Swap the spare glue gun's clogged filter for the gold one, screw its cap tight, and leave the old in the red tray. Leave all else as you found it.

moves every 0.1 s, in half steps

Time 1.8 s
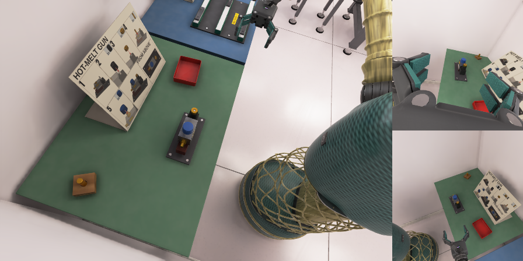C562 R568629422459528413410503543112e707604506

R500500498
B500500504
B500500516
B500500532
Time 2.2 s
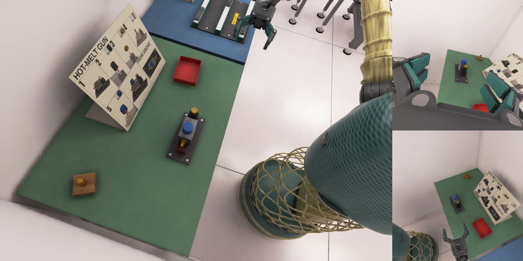C562 R565629418462528412408503540112e703605506

R495500495 B500500546
B500500556
R499500496 B500500564
R499500496 B500500569
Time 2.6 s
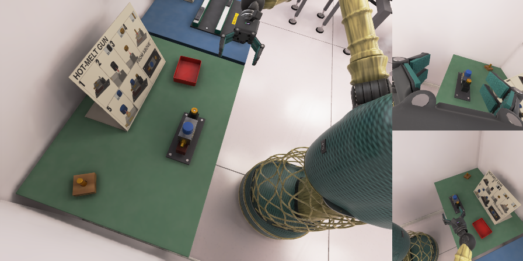C562 R551629391479528406403503523112e673604503

B500500569
B500500565
B500500558
B500500548
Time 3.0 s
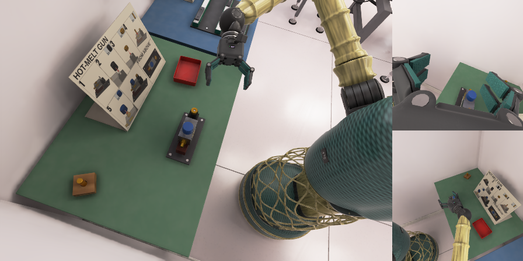C562 R541629361497528404400503504112e639604494

B500500534
R502498502 B500500518
R503498505
hold
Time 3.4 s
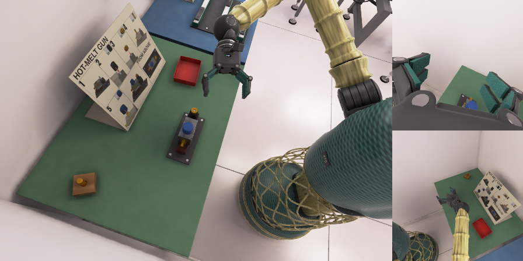C562 R540629354502528404400503499112e628604489

hold
hold
hold
hold
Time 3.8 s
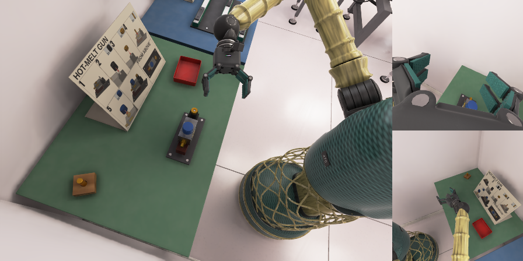C562 R540629354502528404400503499112e628604490

R493508496511490508496
R485518495520480514491
R481520492523478517500
R481520492525478517495
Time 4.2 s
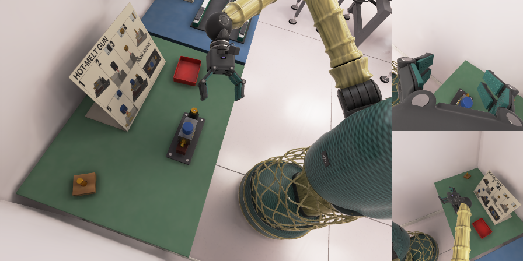C562 R537633353511541410401493485100e623599484

R483520495525476517500
R481520494525476517496
R481520494525478517500
R483520493525478519496
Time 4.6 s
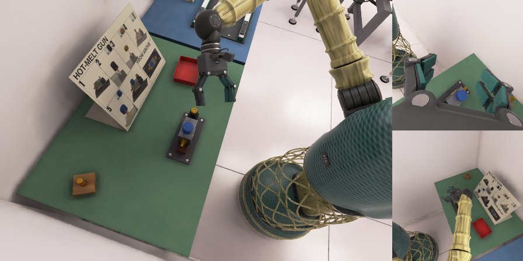C562 R533637353519559422407485466092e616591474

R483520493525476519500
R481520494525476517496e469472453
R481518494525478517500e471474453
R481518494525478517496
